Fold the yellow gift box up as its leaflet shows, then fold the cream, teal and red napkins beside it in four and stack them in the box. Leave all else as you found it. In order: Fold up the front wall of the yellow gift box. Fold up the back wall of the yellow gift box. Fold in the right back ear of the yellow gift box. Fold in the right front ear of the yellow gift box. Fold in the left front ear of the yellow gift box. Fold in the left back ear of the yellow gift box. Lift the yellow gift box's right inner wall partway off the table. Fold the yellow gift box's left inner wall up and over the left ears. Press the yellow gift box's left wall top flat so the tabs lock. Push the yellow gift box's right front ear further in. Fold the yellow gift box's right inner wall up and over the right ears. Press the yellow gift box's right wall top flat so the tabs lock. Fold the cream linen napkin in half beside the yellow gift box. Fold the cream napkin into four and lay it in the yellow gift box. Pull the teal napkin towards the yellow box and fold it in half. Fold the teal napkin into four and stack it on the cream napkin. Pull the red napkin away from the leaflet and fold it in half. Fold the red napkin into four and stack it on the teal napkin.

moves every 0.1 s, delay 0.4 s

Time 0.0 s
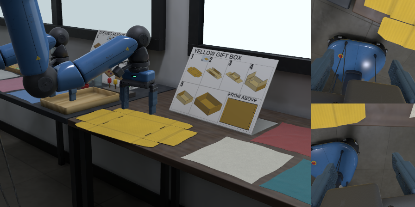C517 R488607567500600500586500448094e422573530 L413616633500600500586500448094e344569594

hold
B502498500
B506495498
B511489497
B517484495
B523479494
B527474493
B530471492
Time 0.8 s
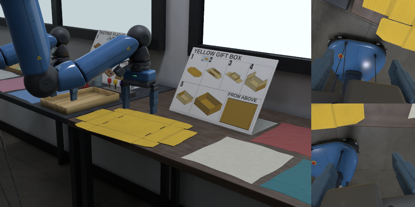C517 R489607567500600500586500448094e423573530 L414616633500600500586500448094e345569594

L501500500 B533469491
B534467490
B535466490
B535467490
